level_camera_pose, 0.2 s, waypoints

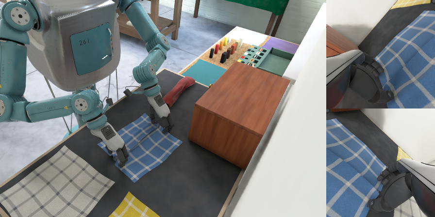R -124 667 482, 0 100 0, 73 0 -68, 51, tips 15 14 125, 21 80 126, 4 79 126. L 25 667 638, 1 100 0, -72 1 70, 50, tips 15 -14 124, 21 -79 125, 4 -79 125. Base. Camera 687, 4 67 74, 100 -6 0
R469667371500600500573500432051t500500500i500500500m500500500 L506667409501600500428501570050t500500500i500500500m500500500 B500500500

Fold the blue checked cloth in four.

R469668371501600500573500432051i501501501 L506668409501600500428501570050t499500500
